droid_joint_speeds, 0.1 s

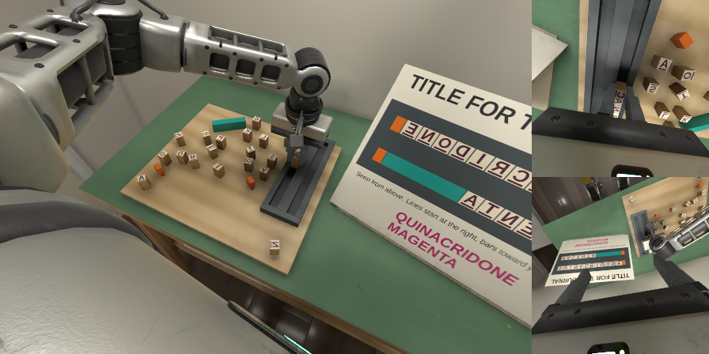R joints 142 0 -112 64 -35 98 -123, 402 28 463, 0 0 -100, 0 100 0, 110. L joints 81 39 -100 92 82 -75 60, 466 179 57, 0 0 -100, -10 100 0, 17. Torso joints 432. Base. Head 32 53. Camera 103 39 496, 51 31 -80, 52 -85 0

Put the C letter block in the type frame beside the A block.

[0.00, 0.00, 0.00, 0.00, 0.00, 0.00, 0.00, 0.00, -0.04, -0.04, -0.01, -0.07, -0.02, 0.03, -0.02, 0.91, 0.000, 0.000, 0.000, 0.00, 0.00, 0.00]
